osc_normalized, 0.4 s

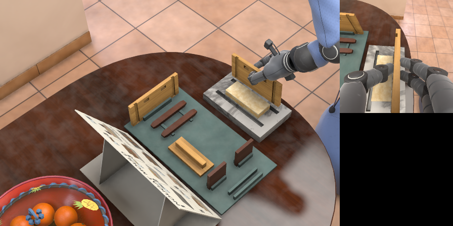R 665 -8 148, 18 -62 -77, -95 -31 3, 6, tips 0 -14 176, 15 14 177, -15 14 178. Camera 1318 983 1469, -21 -58 -79, -92 39 -5

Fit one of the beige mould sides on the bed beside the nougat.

[-0.001, -0.003, -0.160, 0.000, 0.000, 0.000, 1.00, 0.000, 0.000, 0.000, 0.000, 0.000, 0.000, 0.000, 0.000, 0.000]
